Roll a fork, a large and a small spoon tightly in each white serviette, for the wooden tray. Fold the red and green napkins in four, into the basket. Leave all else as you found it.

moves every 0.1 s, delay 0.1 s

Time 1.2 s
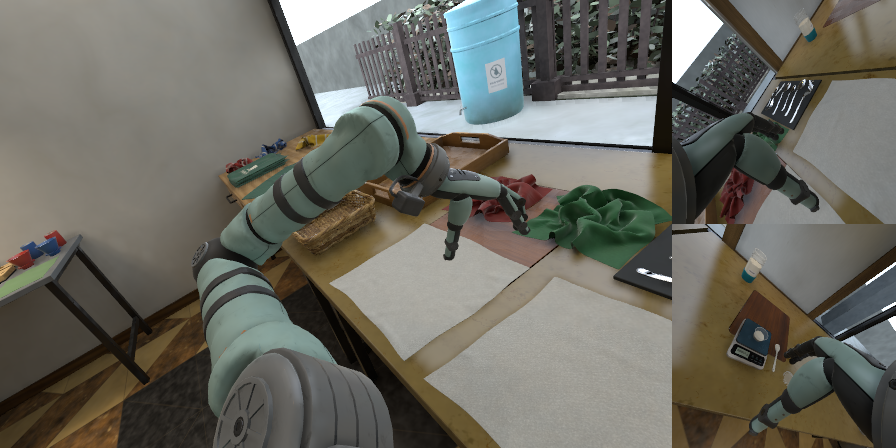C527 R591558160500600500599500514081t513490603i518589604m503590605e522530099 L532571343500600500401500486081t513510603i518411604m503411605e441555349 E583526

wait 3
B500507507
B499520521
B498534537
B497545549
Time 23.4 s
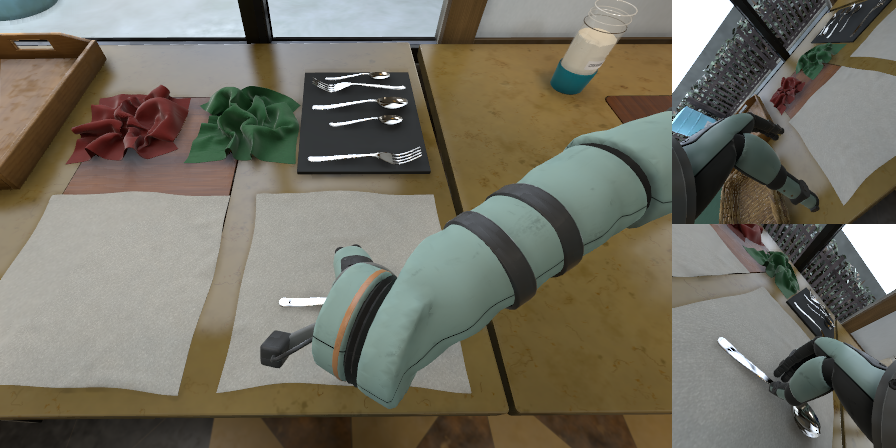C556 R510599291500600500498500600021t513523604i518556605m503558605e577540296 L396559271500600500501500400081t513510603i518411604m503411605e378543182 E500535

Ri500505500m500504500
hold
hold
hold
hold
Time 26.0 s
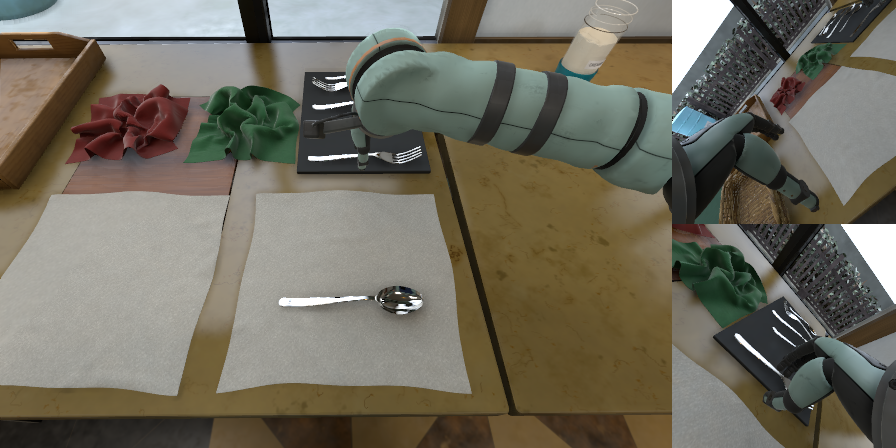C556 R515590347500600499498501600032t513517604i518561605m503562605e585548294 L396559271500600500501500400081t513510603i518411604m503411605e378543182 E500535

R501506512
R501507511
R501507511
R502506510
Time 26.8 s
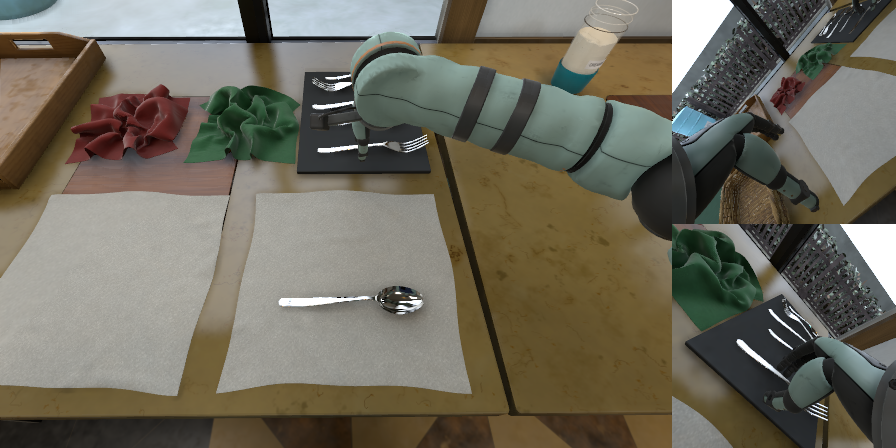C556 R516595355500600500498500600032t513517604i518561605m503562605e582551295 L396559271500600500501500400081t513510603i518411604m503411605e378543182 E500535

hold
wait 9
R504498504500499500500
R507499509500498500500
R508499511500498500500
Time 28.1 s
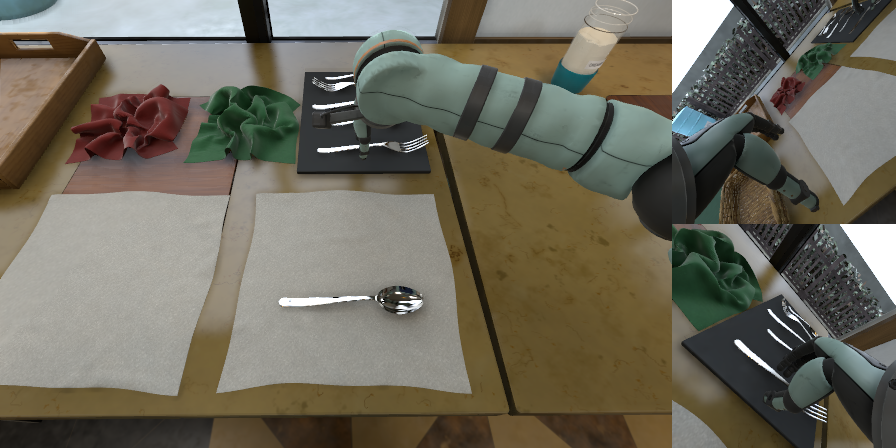C556 R517595357500600500497500600032t513517604i518561605m503562605e583552295 L396559271500600500501500400081t513510603i518411604m503411605e378543182 E500535

R507499510501498500500
R505500507
R503502504
R502502503500500501500
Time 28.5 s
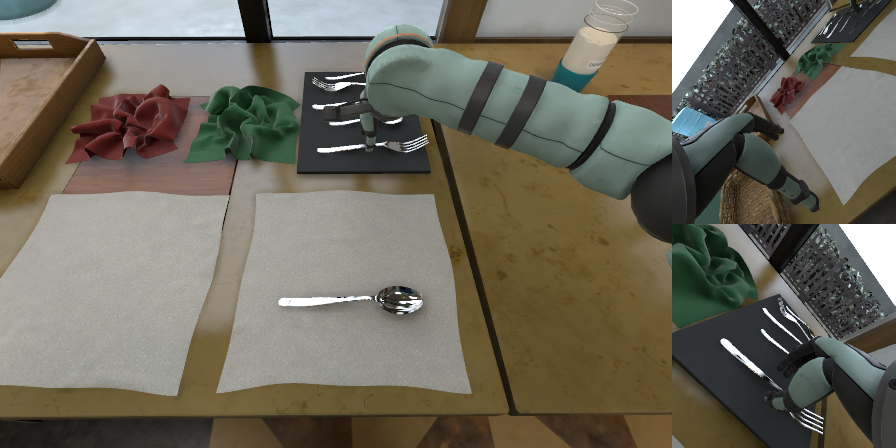C556 R519596361500600501495499600032t513517604i518561605m503562605e582552294 L396559271500600500501500400081t513510603i518411604m503411605e378543182 E500535

R502502502
R502503501500500500500
R502503499
R501503499
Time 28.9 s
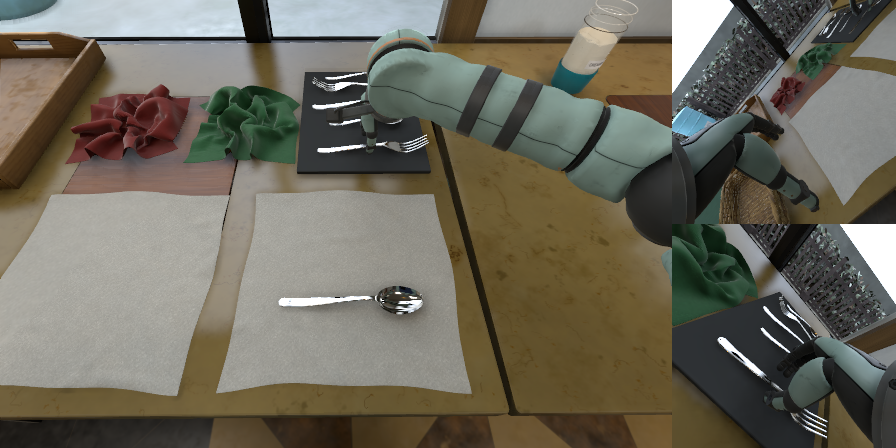C556 R519597362500600500495500600032t513517604i518561605m503562605e582554294 L396559271500600500501500400081t513510603i518411604m503411605e378543182 E500535

R501504499
R501504499
R501503498
R501501498
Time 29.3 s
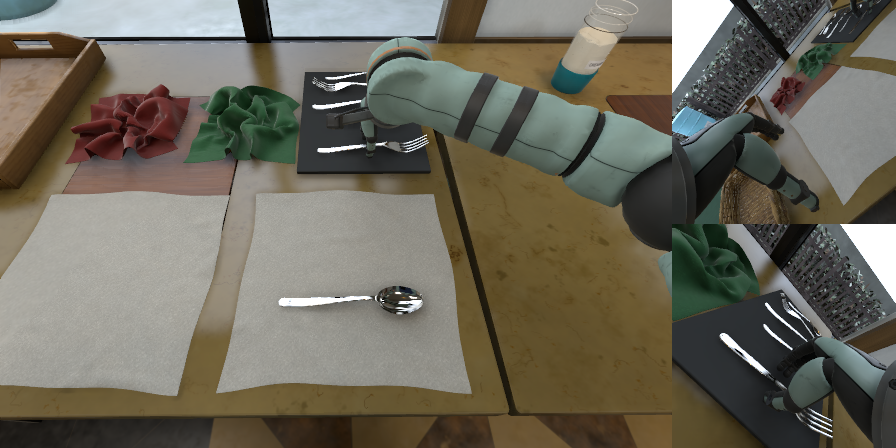C556 R520600362500600500495500600032t513517604i518561605m503562605e582555294 L396559271500600500501500400081t513510603i518411604m503411605e378543182 E500535

R501499499
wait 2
Rt500503500i500498500m500498500
Rt500505500i500496500m500495500
Rt500505500i500496500
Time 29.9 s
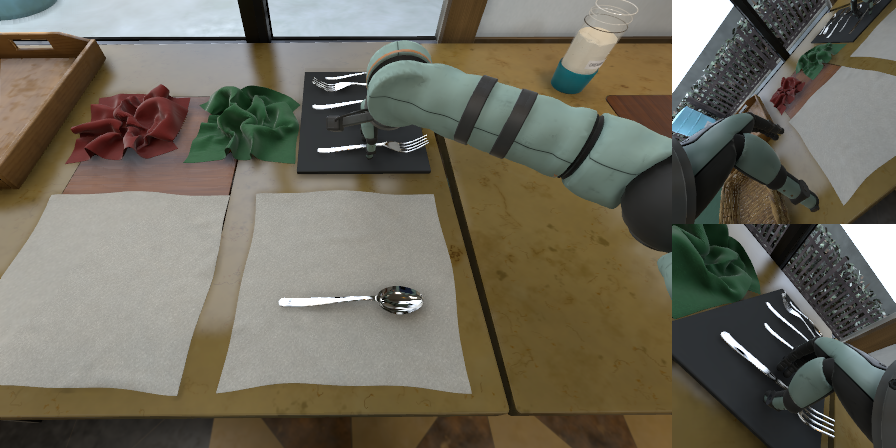C556 R520600362500600500495500600028t513519604i518560605m503560605e582555294 L396559271500600500501500400081t513510603i518411604m503411605e378543182 E500535

Rt500505500i500496500m500495500
Rt500504500i500496500m500495500
Rt500504500i500496500m500495500
Rt500504500i500495500m500495500
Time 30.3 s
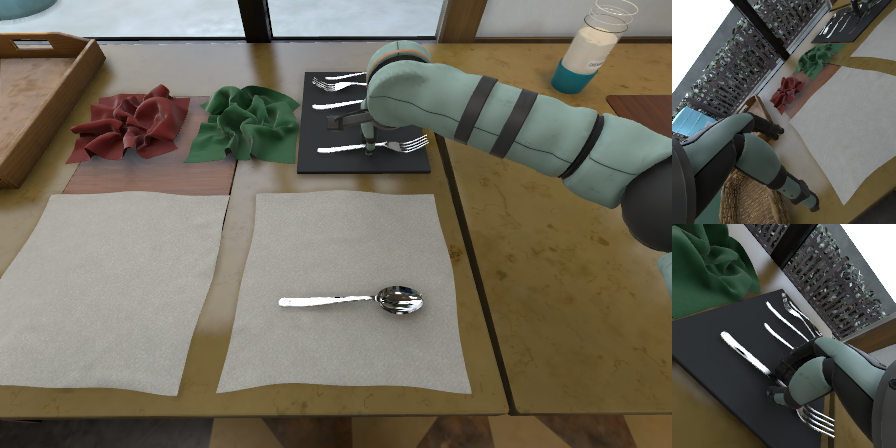C556 R520600362500600500495500600017t513525604i517555605m503554605e582555294 L396559271500600500501500400081t513510603i518411604m503411605e378543182 E500535

Rt500504500i500495500m500495500
Rt499504500i500495500m500495500
Rt499504500i500495500m500495500
Rt500504500i500495500m500495500
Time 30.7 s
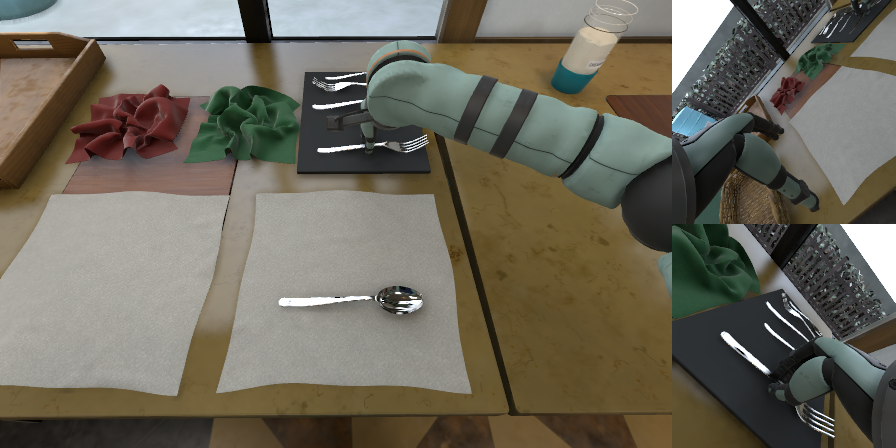C556 R520600362500600500495500600007t513529605i517549605m503548605e582555294 L396559271500600500501500400081t513510603i518411604m503411605e378543182 E500535

Rt500505500i500495500m500495500
Rt500499500m500500499
Rt501505498i500497499m500498499
Rt501511496i500495497m500497498
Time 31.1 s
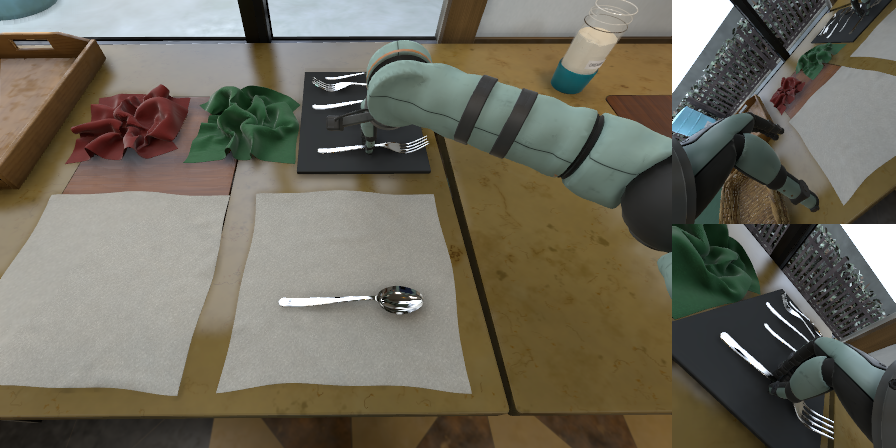C556 R520600362500600500495500600005t513529605i518546606m503546605e582555294 L396559271500600500501500400081t513510603i518411604m503411605e378543182 E500535

Rt501515495i500494497m500496498
Ri499493497
Rt501510497m501497499
Ri499494498
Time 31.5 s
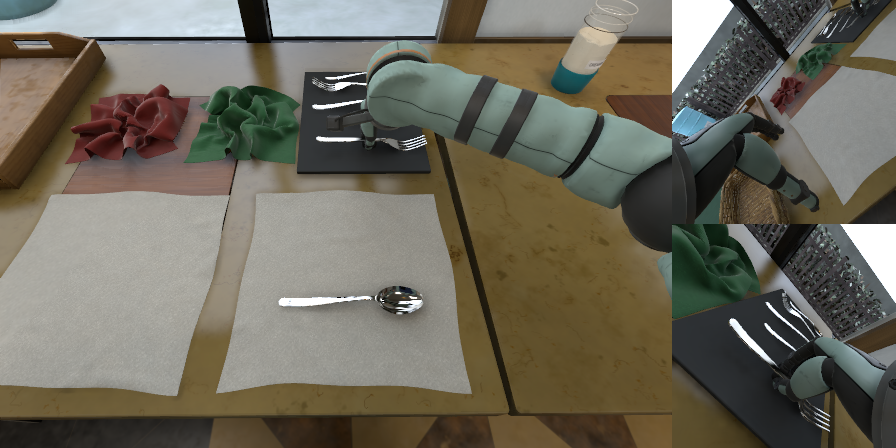C556 R520600362500600500495500600000t512537603i517544604m504543604e582555294 L396559271500600500501500400081t513510603i518411604m503411605e378543182 E500535

hold
Rm500498499
hold
R501495499t501507497m500498499
R501491499
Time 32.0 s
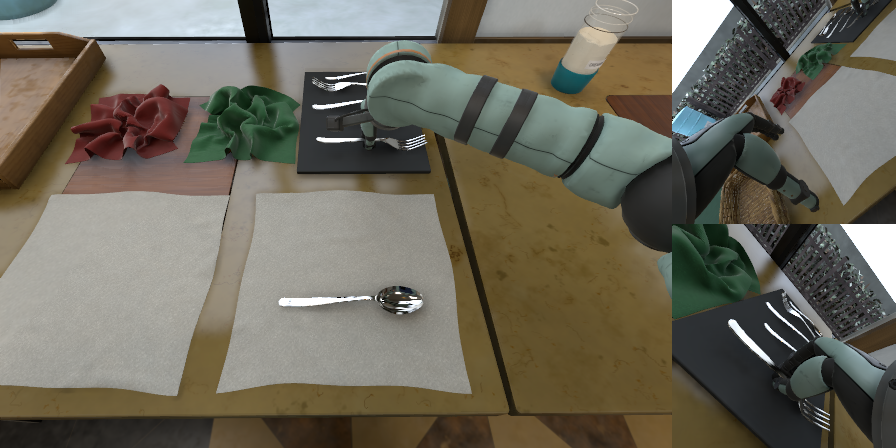C556 R520600362500600500495500600000t512537603i517544605m504543604e582555294 L396559271500600500501500400081t513510603i518411604m503411605e378543182 E500535

R500489499
R500489499
R501489499
R501489499
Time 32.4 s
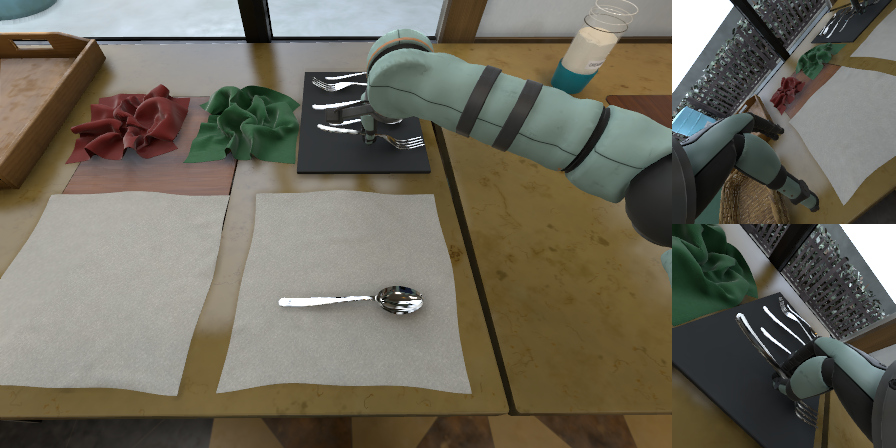C556 R519596362500600500495500600000t512537603i517544605m504543604e582553294 L396559271500600500501500400081t513510603i518411604m503411605e378543182 E500535

R501489499t501503499i500496499m500499500
R501490499t501500500i500498499m500500501
R501493499
hold
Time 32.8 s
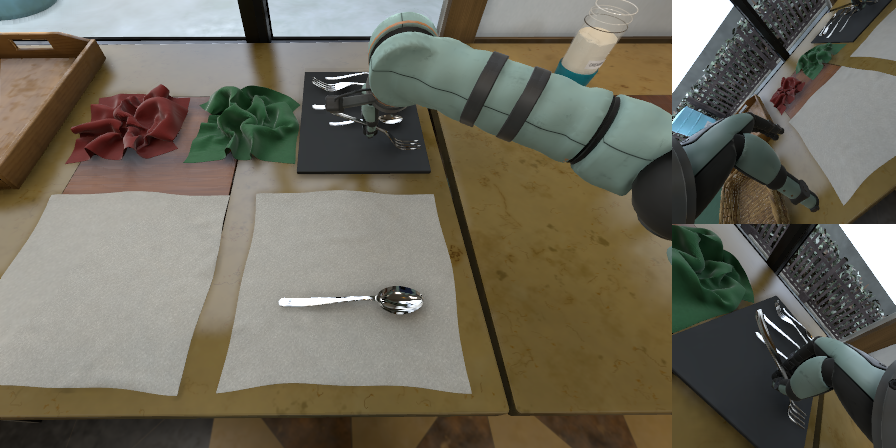C556 R519592362500600500495500600000t512536603i517544605m504543605e582551295 L396559271500600500501500400081t513510603i518411604m503411605e378543182 E500535

hold
hold
R501502498
R501506498
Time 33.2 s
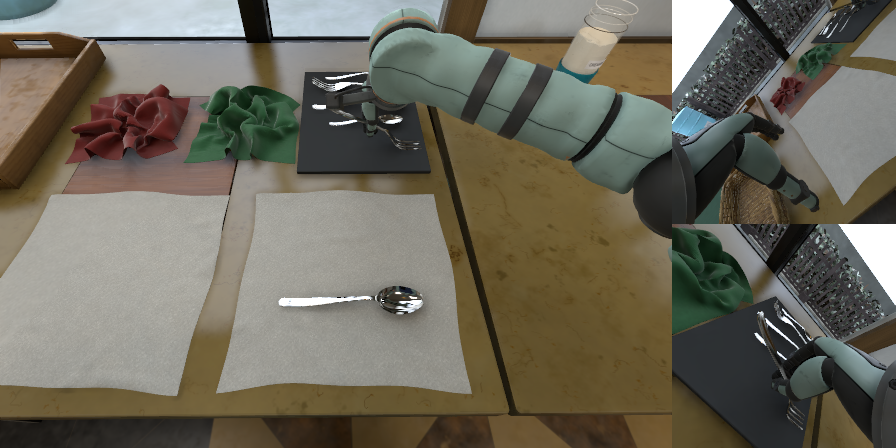C556 R520593362500600500495500600000t513535603i517544604m504543605e582551295 L396559271500600500501500400081t513510603i518411604m503411605e378543182 E500535

R501508499
R501507499
R501507499
R501507499
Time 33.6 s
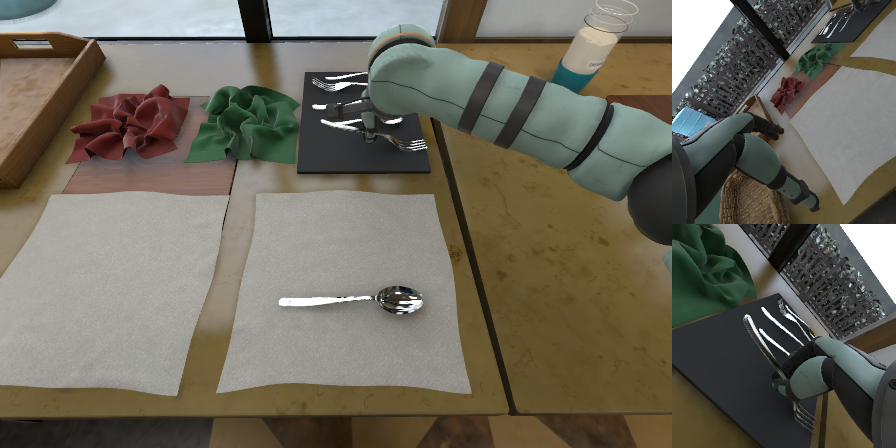C556 R520597362500600500495500600000t513535603i517544604m504543605e582553294 L396559271500600500501500400081t513510603i518411604m503411605e378543182 E500535

R501507499t501503499
R500507499i500497499m500499499
R500504499
hold
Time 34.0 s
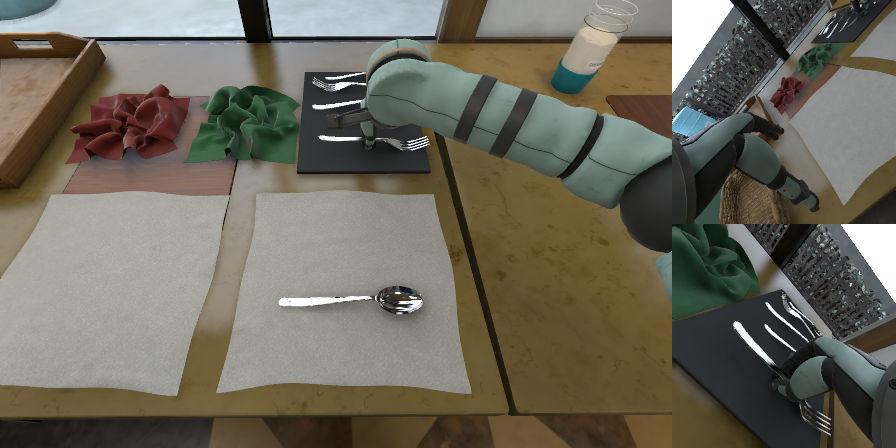C556 R519600362500600500495500600000t513535603i518544605m504542604e582555294 L396559271500600500501500400081t513510603i518411604m503411605e378543182 E500535

hold
Rt501504499
hold
Rt500499500i500501500m500504500
Rt500490501i500509501m500510501
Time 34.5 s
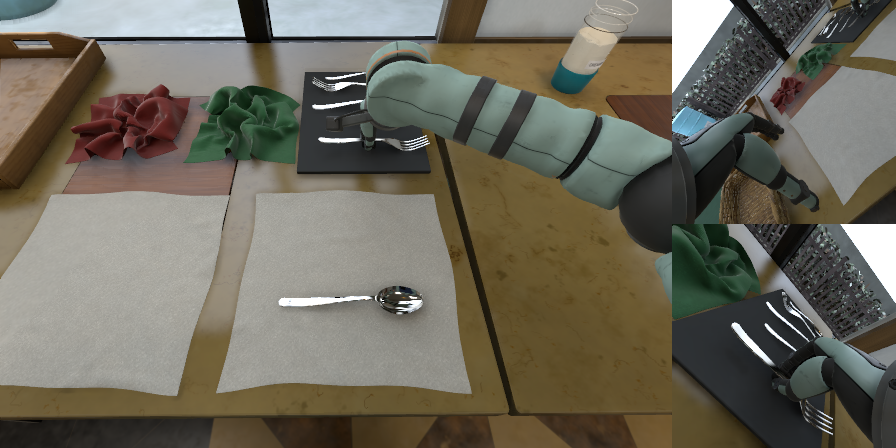C556 R519600362500600500495500600000t513536603i518544605m504542604e582555294 L396559271500600500501500400081t513510603i518411604m503411605e378543182 E500535

Rt500485501i500514501m500511501
Rt500486501m500513501
Ri500508500
hold
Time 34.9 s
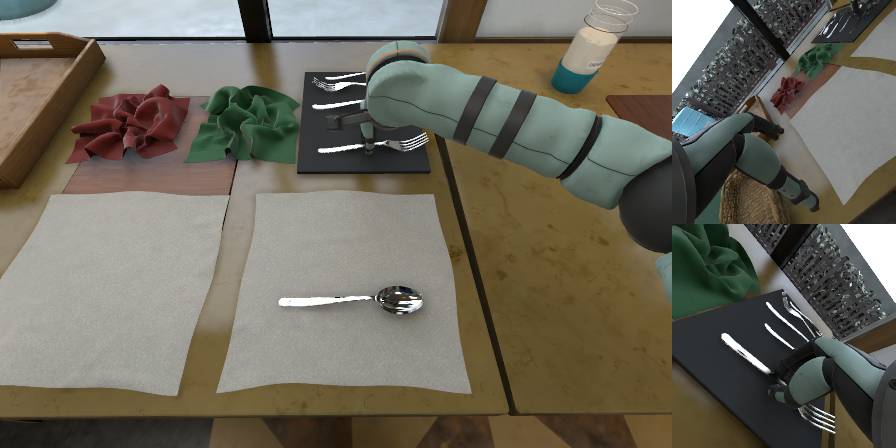C556 R519600362500600500495500600021t513522604i518557606m504556605e582555294 L396559271500600500501500400081t513510603i518411604m503411605e378543182 E500535

Rt500499500i500501500
hold
hold
hold
R504497499502500500500
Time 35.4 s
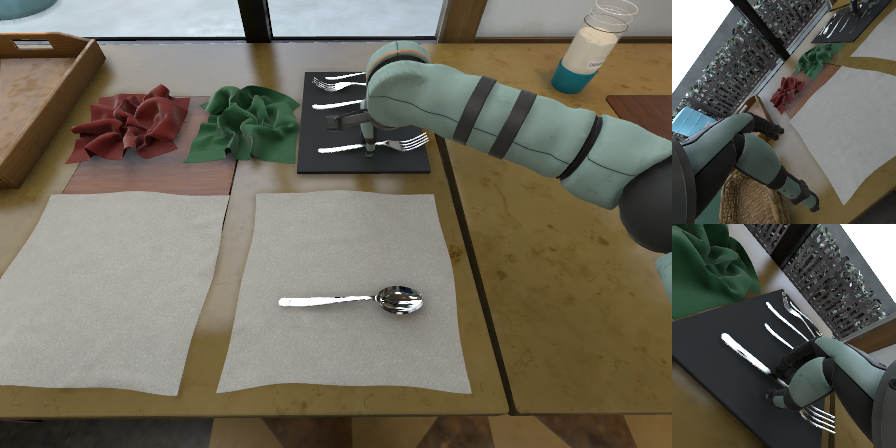C556 R519600362500600500495500600026t513520604i518559606m504559605e582555294 L396559271500600500501500400081t513510603i518411604m503411605e378543182 E500535

R506496498503500500500
R507497498504500500500
R507497499504500500500
R507497499503500501500
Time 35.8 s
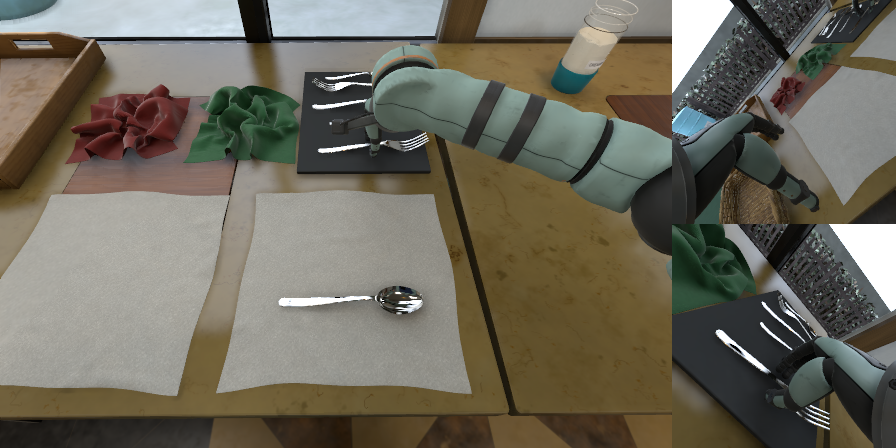C556 R522599362500600506495494600026t513520604i518559606m504559605e585556293 L396559271500600500501500400081t513510603i518411604m503411605e378543182 E500535

R507496499503500501500
R504497498502500500500
hold
hold
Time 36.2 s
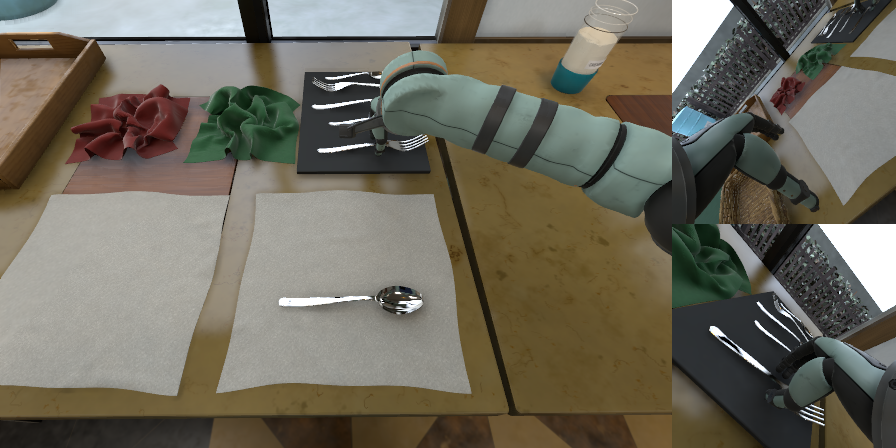C556 R523599362499600509495491600026t513520604i518559606m504559605e588556293 L396559271500600500501500400081t513510603i518411604m503411605e378543182 E500535

Rt500503500i500496500m500497500
Rt500505500i500494500m500495500
Rt500505500i500494500m500495500
Rt500504500i500494500m500494500
Rt500504500i500494500m500494500
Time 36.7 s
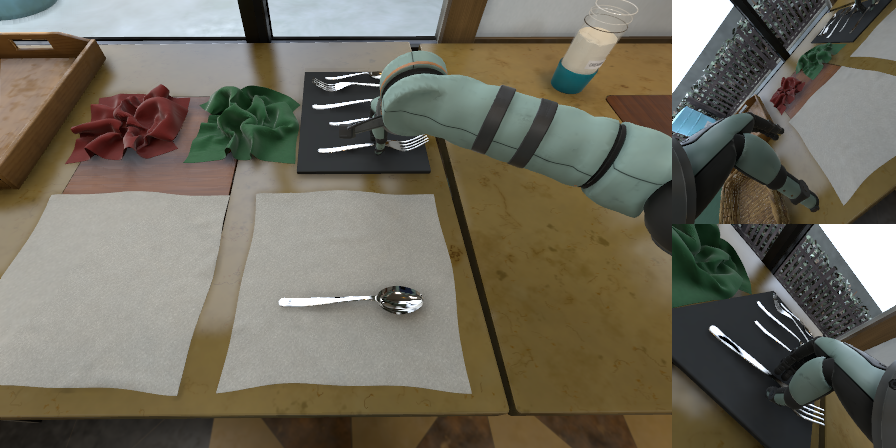C556 R523599362499600508495492600016t513525604i518553606m504554606e588556293 L396559271500600500501500400081t513510603i518411604m503411605e378543182 E500535

Rt500504500i500494500m500494500
Rt500504500i500493500m500494500
Rt500504500i500493500m500494500
Rt500504500m500494499
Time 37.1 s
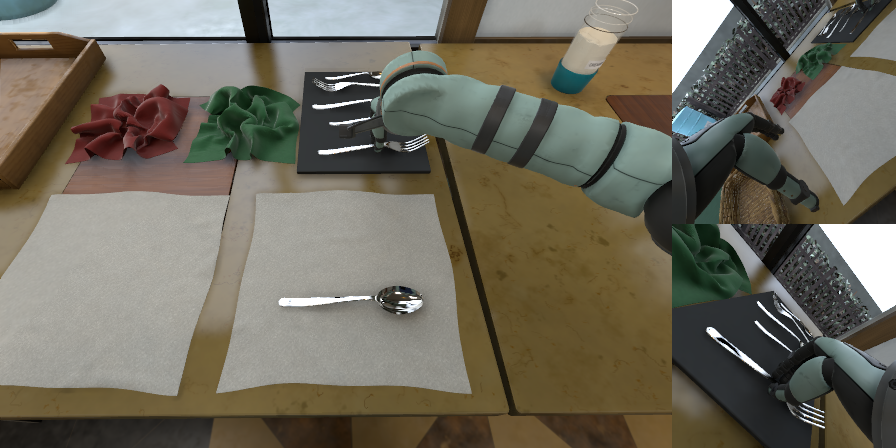C556 R523599362499600508495492600005t513529605i518546606m504547606e587556293 L396559271500600500501500400081t513510603i518411604m503411605e378543182 E500535

Rt500504499i500496498m500498499
Rt501510496i499494497m500498498
Rt501512496m500498498
Rt501507497i500499499m500499499
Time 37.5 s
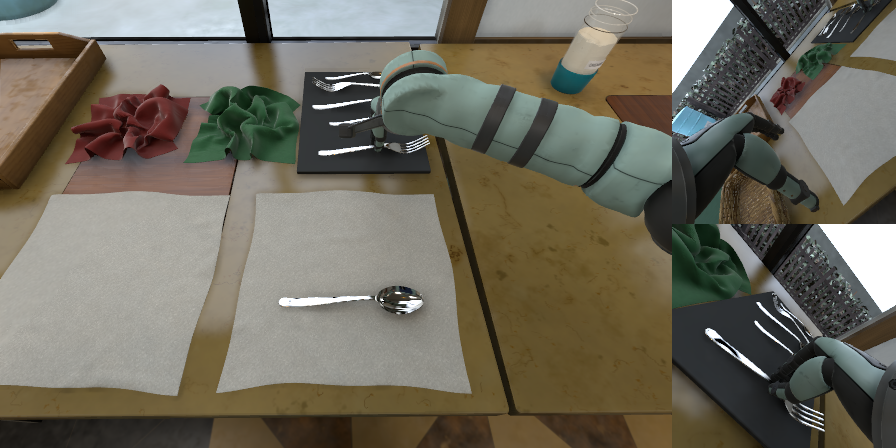C556 R523598362499600509495491600000t513530604i517540605m504545605e587556293 L396559271500600500501500400081t513510603i518411604m503411605e378543182 E500535

Rt501506498i500498499m500498499
hold
Rt501506499
Rm500498500
hold
R502497500
R502493500t501507498i500498499m500498499
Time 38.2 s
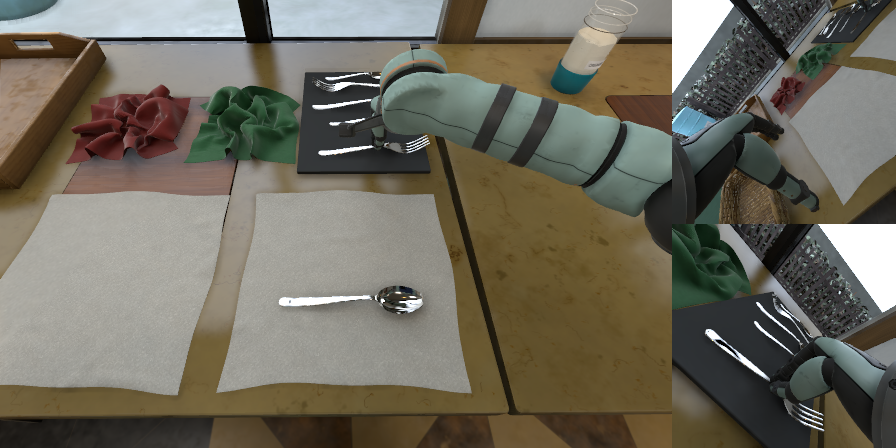C556 R523598362499600508495492600000t512531604i517538604m504544605e588556293 L396559271500600500501500400081t513510603i518411604m503411605e378543182 E500535

R501491499
R500489498t502508497m500498499
R501489499t502509497i500497499
R501490499t502510497i499496499m500498500
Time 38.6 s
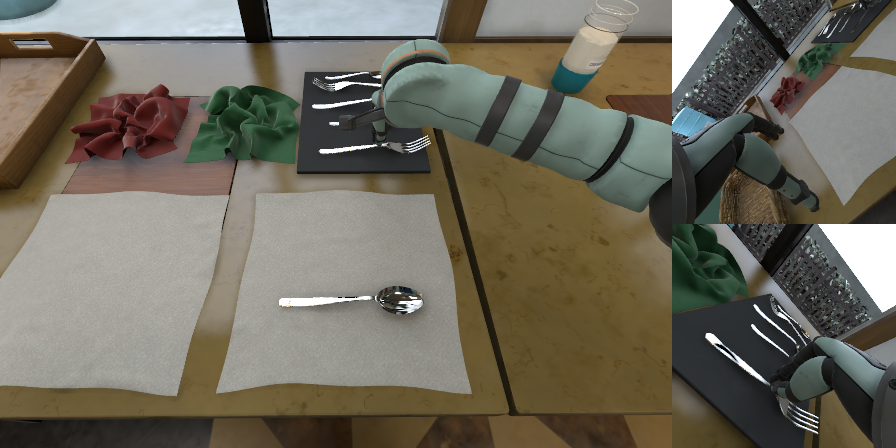C556 R523595362499600508495492600000t512532604i518538604m504542604e588554293 L396559271500600500501500400081t513510603i518411604m503411605e378543182 E500535

R501491499t502511497i499495498m500498500
R501491499t502511496m500498499
R500493499t502512496i499492497m500497499
Rt502509497i499494497m500498499
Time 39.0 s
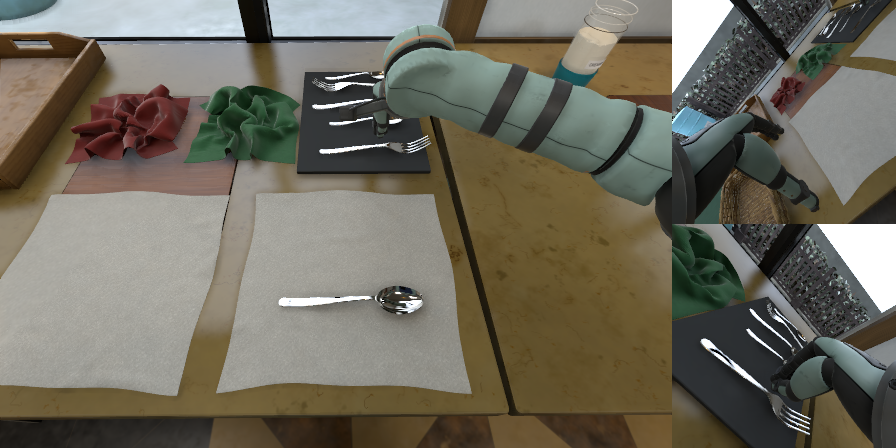C556 R524591362499600508495492600000t512535604i517540605m503541604e588552293 L396559271500600500501500400081t513510603i518411604m503411605e378543182 E500535

Rt502502500i500498500m500501501
Rt501501499i501499499
Rt501501499
R502500498t501498500i501503501m500504501
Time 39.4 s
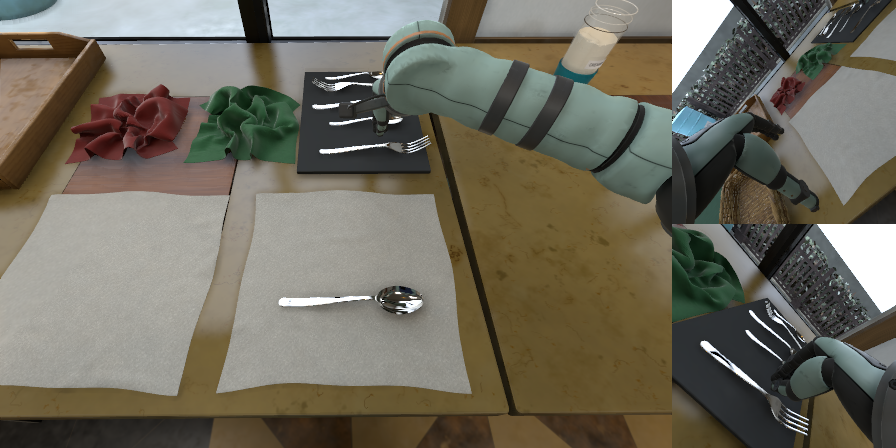C556 R523591362499600508495492600000t512534604i518542605m503542605e588552293 L396559271500600500501500400081t513510603i518411604m503411605e378543182 E500535

R503502498498499500500t501491501i501511502m500512501e500498500
R502502498497499500500t500487501i501517502m500512500
R502502498497499500500t500488500i500516500m500513499
R502503498497499500500t500493500i499508499
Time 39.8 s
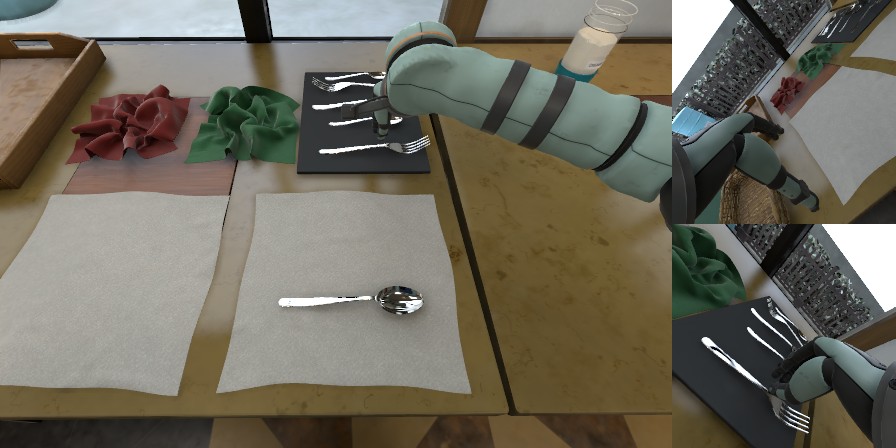C556 R524593361500600506494494600016t512525604i519554607m503552605e588552293 L396559271500600500501500400081t513510603i518411604m503411605e378543182 E500535

R503502498497499500500m500505500
R503502498497499500500
R502502498
R501504498499500500500
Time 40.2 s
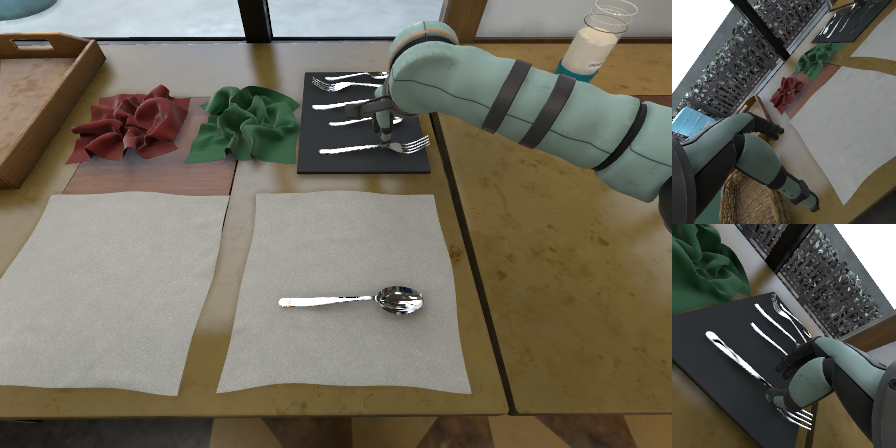C556 R525594361500600501492499600026t512520604i518558606m503559605e588552293 L396559271500600500501500400081t513510603i518411604m503411605e378543182 E500535

R501506499
R501506499
R501506499
R501504499
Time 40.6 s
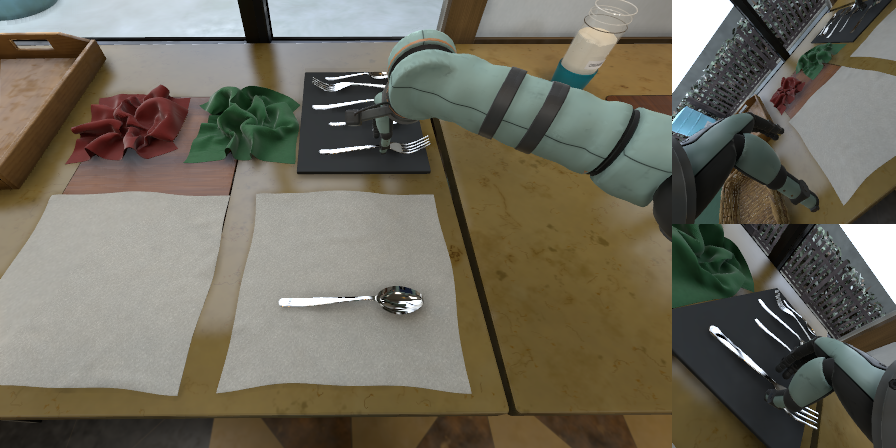C556 R525597361500600500492500600026t512520604i518558606m503559605e588554293 L396559271500600500501500400081t513510603i518411604m503411605e378543182 E500535

R501503499
R501502499
R501502499
R501502499
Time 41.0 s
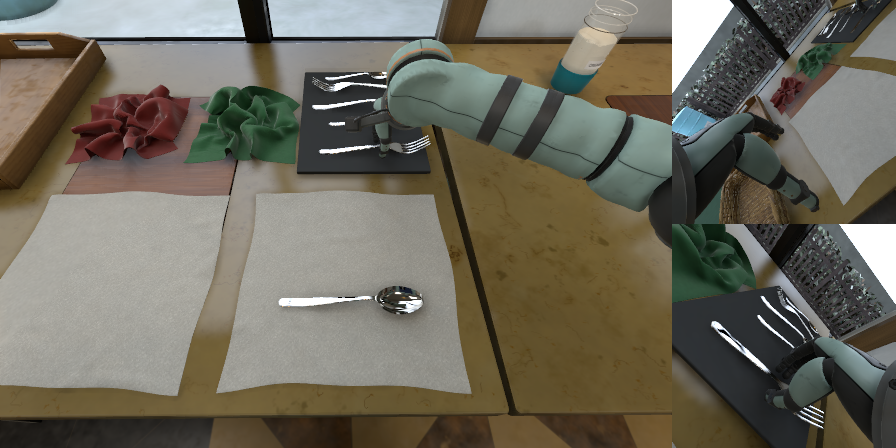C556 R525599361500600500492500600026t512520604i518558606m503559605e588555293 L396559271500600500501500400081t513510603i518411604m503411605e378543182 E500535

R501501499
R501500499
hold
hold
Rt500505500i500494500m500495500
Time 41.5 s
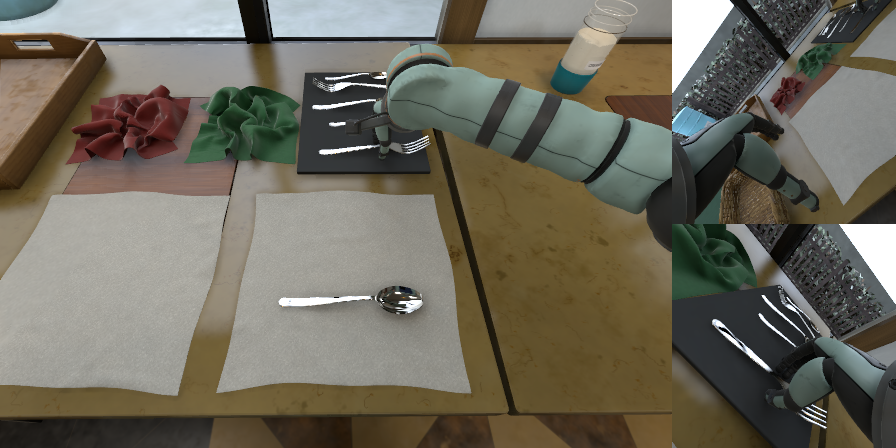C556 R525600361500600501492499600026t512520604i518558606m503559605e588555293 L396559271500600500501500400081t513510603i518411604m503411605e378543182 E500535

hold
Rt500505500i500493500m500495500
Rt500504500i500493499m500495500
Rt500504500i500493499m500495500
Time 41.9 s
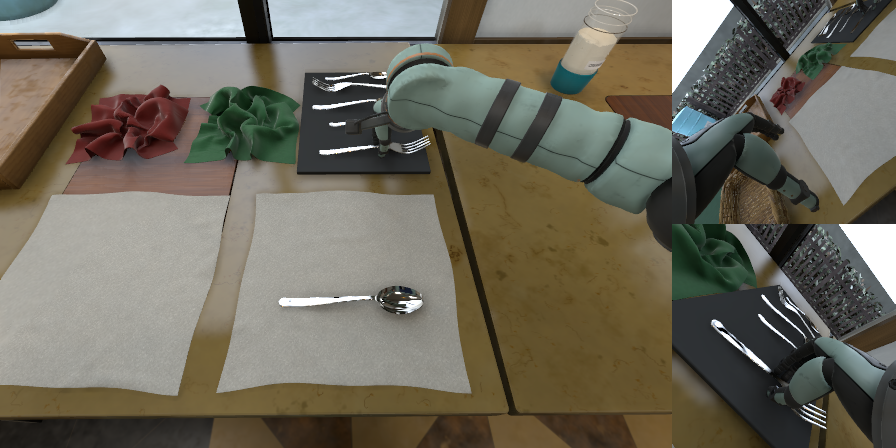C556 R525600361500600501492499600015t513525604i518552606m503553605e588555293 L396559271500600500501500400081t513510603i518411604m503411605e378543182 E500535

Rt500504500i500493499m500495500
Rt500504500i500495500m500495500
Rt500505500i500496500m500495500
Rt500505500i500496500m500495500
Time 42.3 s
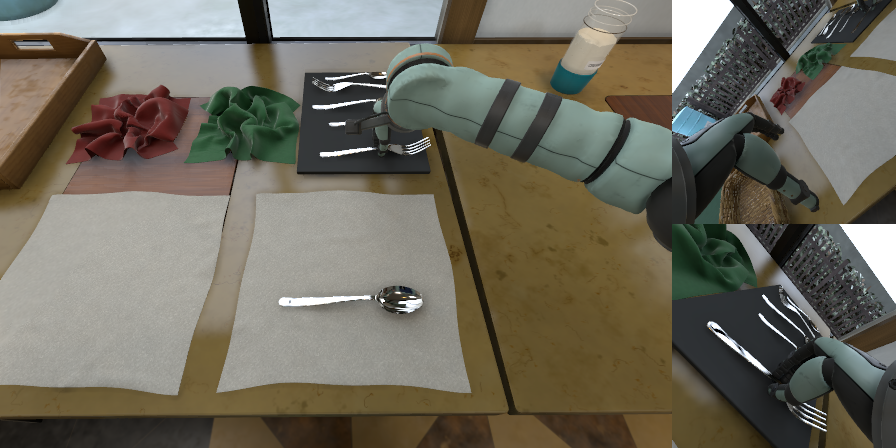C556 R525600361500600500492500600006t513528605i518545605m503547606e588555293 L396559271500600500501500400081t513510603i518411604m503411605e378543182 E500535

Rt500502499m500498499
Rt501506498i499497499
Rt501508498i499496498m500499499
Rt501508498
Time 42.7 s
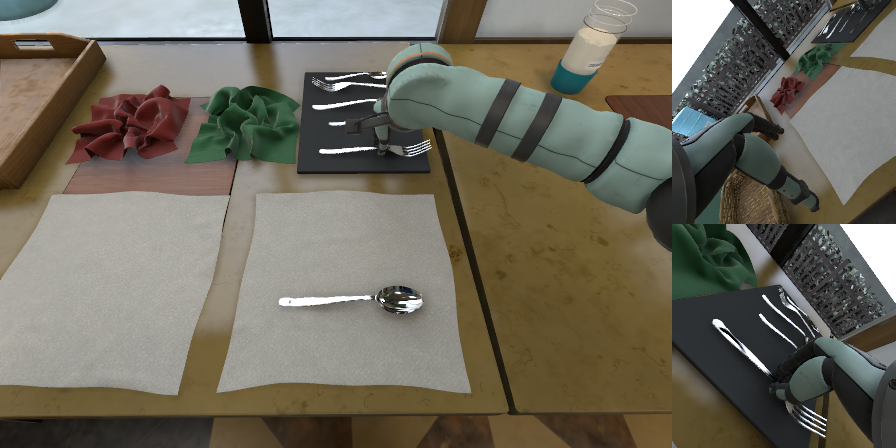C556 R525600361500600500492500600003t513529605i517544605m503546605e587555293 L396559271500600500501500400081t513510603i518411604m503411605e378543182 E500535

Rt501508498m500497499
Ri500496499
Rt500504499
hold
